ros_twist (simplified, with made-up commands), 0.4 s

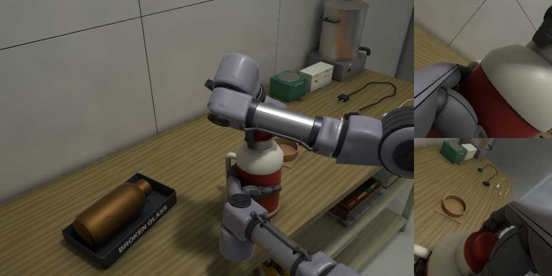R 669 -171 1011, 0 0 -100, -10 -99 0, 55, tips 13 11 124, 24 82 125, 5 81 126, -12 43 55, -28 40 51. L 665 -168 886, -12 -98 -17, -99 12 0, 96, tips 16 11 123, 27 -111 119, 5 -110 124, -17 -111 120, -40 -103 102. Base. Camera 297 439 1484, 55 -62 -56, -76 -64 -4

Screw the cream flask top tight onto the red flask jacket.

right_twist: {linear: {x: 0.001, y: 0.002, z: 0.001}, angular: {x: 0.00, y: 0.00, z: 0.28}}
right_gripper: {position: 0.066}
right_thumb: {thumb_x: 0.004, thumb_y: -0.022, thumb_z: -0.001}
right_index: {index_x: 0.003, index_y: 0.021, index_z: 0.001}
right_middle: {middle_x: 0.000, middle_y: 0.020, middle_z: 0.001}
right_ring: {ring_x: 0.000, ring_y: -0.003, ring_z: 0.008}
right_little: {little_x: -0.001, little_y: -0.003, little_z: 0.005}
left_twist: {linear: {x: 0.000, y: 0.000, z: 0.000}, angular: {x: 0.00, y: 0.00, z: 0.00}}
left_gripper: {position: 0.092}
left_thumb: {thumb_x: 0.000, thumb_y: 0.000, thumb_z: 0.000}
left_index: {index_x: 0.000, index_y: 0.000, index_z: 0.000}
left_middle: {middle_x: 0.000, middle_y: 0.000, middle_z: 0.000}
left_ring: {ring_x: 0.000, ring_y: 0.000, ring_z: 0.000}
left_little: {little_x: 0.000, little_y: 0.000, little_z: 0.002}
cmd_vel: {linear: {x: 0.000, y: 0.000}, angular: {z: 0.000}}
